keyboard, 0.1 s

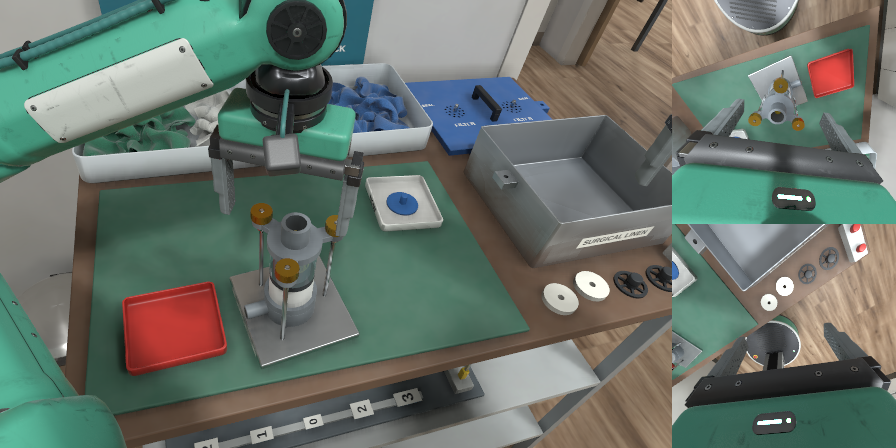R 471 331 436, 0 100 0, 99 0 -13, 110. L -11 354 354, 2 100 0, -99 2 17, 110. Base. Camera 591, 8 72 69, 99 -12 0

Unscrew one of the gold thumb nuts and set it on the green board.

L> d3 f1 w3 e12 x19
